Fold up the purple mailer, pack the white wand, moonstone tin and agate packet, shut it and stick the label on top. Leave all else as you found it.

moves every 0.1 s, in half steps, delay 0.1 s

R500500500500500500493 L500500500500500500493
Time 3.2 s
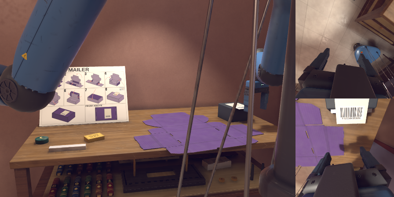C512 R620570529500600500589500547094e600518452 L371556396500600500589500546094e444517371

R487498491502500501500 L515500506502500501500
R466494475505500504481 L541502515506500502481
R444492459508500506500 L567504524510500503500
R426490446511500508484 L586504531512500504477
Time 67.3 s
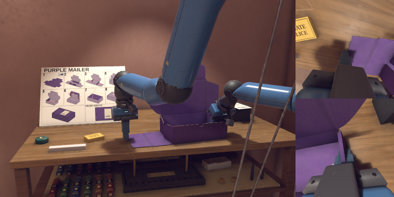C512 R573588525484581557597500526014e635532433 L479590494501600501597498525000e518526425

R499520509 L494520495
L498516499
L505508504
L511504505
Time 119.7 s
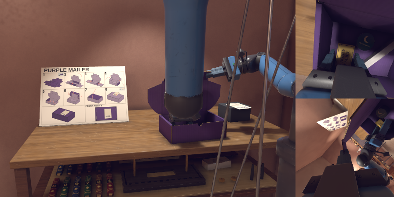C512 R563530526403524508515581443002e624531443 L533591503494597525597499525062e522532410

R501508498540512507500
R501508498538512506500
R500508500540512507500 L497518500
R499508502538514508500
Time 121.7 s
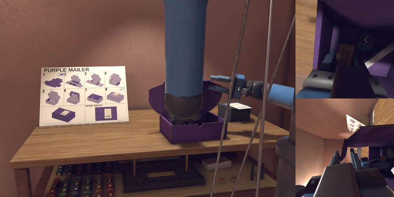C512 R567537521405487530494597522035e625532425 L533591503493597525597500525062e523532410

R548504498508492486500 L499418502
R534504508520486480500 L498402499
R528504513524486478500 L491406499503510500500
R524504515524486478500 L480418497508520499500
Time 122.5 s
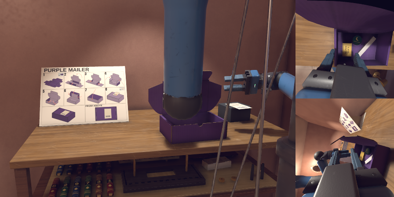C512 R582539524401507515513589544038e627532437 L528563503499595532600498509062e521532407

R524506515524486478500 L469484492511534498500
R524506515524486478500 L469486492513534499500
R523506517524486478500 L469486492514534498500
R518506516524486478500 L468486494512534497500
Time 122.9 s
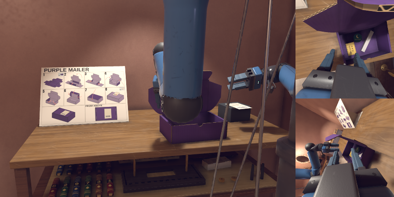C512 R588541527403525506523574564041e629530446 L520558500512591540598496479062e520532402

R514506515525488476500 L466486495512534497500
R509506514525488476503 L467486498512534497497
R507508515524486478500 L466484500511534498497
R504510515524486478500 L465484504513534499495
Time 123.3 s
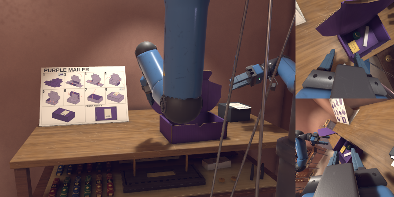C512 R592542531409541503528555579041e630529452 L513555499526586544588497453062e520532402

R499510514524486478500 L465486511514534498500
R496512512525486476500 L460486520512534497493
R493512512525486476500 L456486543511532498500
R491510513524488478500 L454488563508528499496
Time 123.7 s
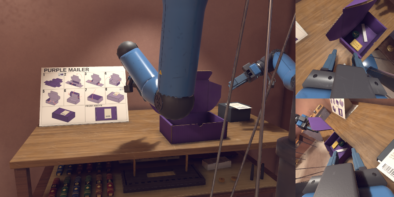C512 R592545534417556503526534590044e629528455 L504552502539581544573501432050e516532410

R492510514524488478500 L462490562507522498500
R492510514521488478500 L473492547506514499500
R497506508512492487500 L487496525
R500500500505498496500
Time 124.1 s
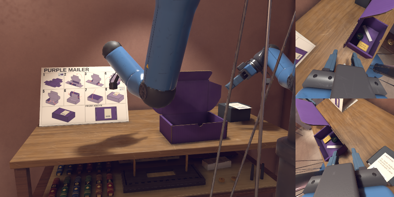C512 R590547537427568506521514597044e627528457 L496550514548578540560504420046e506528424

hold
R502500497500500500500
hold
R499500502
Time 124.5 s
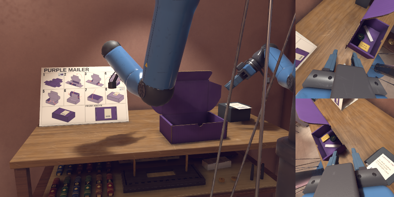C512 R590547537428570507520511597044e627528457 L496549515548578541560505420046e506527425

hold
R499500502 L499500502
R499500502 L500502500
hold
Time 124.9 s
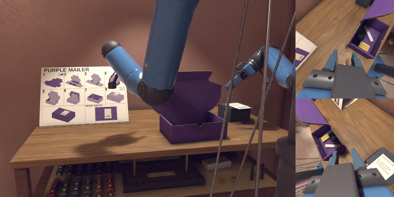C512 R590547538429570506520511597044e627528457 L496549515548578541560505420046e506527425

hold
hold
R495504506510494490503
R493508512521488481500
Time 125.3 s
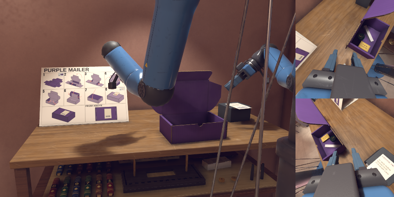C512 R590547538429570506520511597044e627527457 L496550515548578541560505420046e506527425

R495506511520490483500
R497506508514494488500
R498502503508496493500
R500500500 L500498500
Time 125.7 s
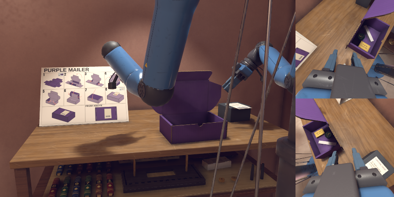C512 R588549540437577512513496599047e625528457 L496550515548578541560505420046e506527425

hold
hold
hold
hold
L500498497
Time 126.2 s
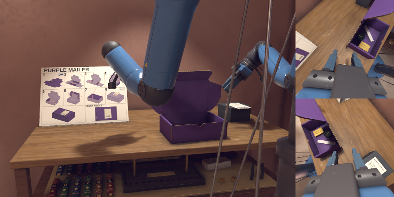C512 R588549540437577512513495599047e625528457 L496550515548578541560505420046e506527425

R502500497
hold
hold
hold
R480510497496502499497 L520510510498502499497
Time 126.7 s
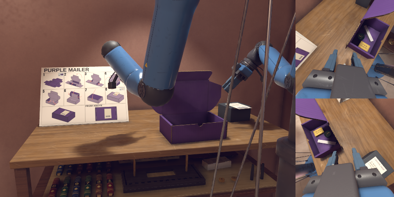C512 R589549540437577512513495599047e625528457 L496549515548578541560505420046e506527425

R460522493494502498500 L541520522494504498496
R453526493492502497500 L547526527491504499500
R458524494494506498484 L542522524492500497500
R475514487497518500500 L530512507497486498486
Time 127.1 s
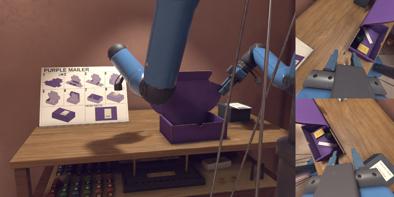C512 R582553539439578509514499599044e623528456 L503553519549579537558501419042e507527428

R494504481499530502491 L514504488501470498478
R501498478500534503500 L508498479504464498500
R501496478502536504497 L510496480504464498497
R499498482502536504500 L509498484503464500500
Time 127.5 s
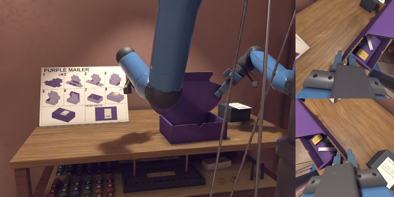C512 R579555536441578520533501594021e623530447 L507555518543578545572499431020e512529421

R496500485502536504495 L511500488503464500496
R495500486502534504500 L511500491504466498500
R497500488500534503500 L510500490504466498500
R494498488502536501500 L511500491504464498500
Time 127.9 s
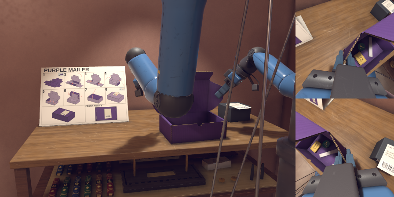C512 R578555532447576536557501582014e624532435 L509555515530577556588500453014e517532410

R492498487503536502500 L513498492503464500500
R492498487503536502500 L513498492503464500500
R491500489502536501500 L512500494503464500500
R491500489502536501500 L514500495503466500500
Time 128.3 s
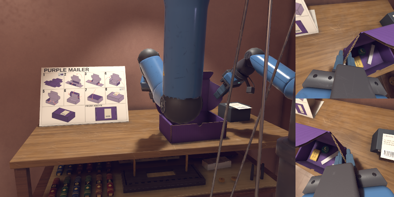C512 R577555529458575551578501563013e625532426 L511555513514575564598500479014e521532401

R491500489503536502500 L514500495502466501497
R488500489503534502500 L514500495502464501496
R487500491502534501500 L515498496504464501500
R484500491501536498500 L518498499503464500500
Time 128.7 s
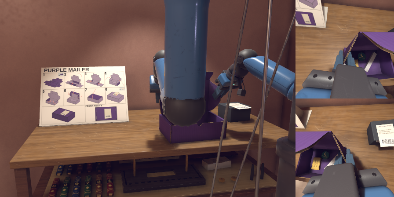C512 R575555527472574562592501540013e628532423 L514555512496574567600500506014e521532396

R484500491501536498503 L517500500502464501500
R483500493502536501497 L517500500502464501500
R485498494502532501487 L517498500502470501490
R489498495502508501500 L512498501500494500500
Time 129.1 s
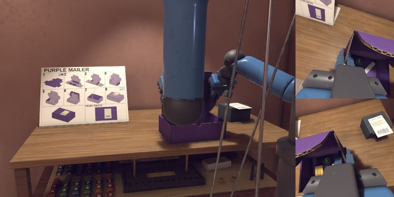C512 R572555525491573568599500513013e627532426 L518555512477573565594501533010e520532398

R497498498502484501500 L504500501500516500500
R500500497500482500500 L503500500501516498500
hold
hold
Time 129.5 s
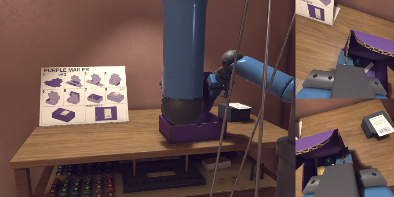C512 R570555524488572568599501516006e627532425 L519555512479573566595500531006e520532397

R500500500503500500500 L500500497503500502500
R502506494513500502500 L501506491514502505500
R503512485525498506500 L503512482527502507500
R507514478532498506500 L504516478531502508500
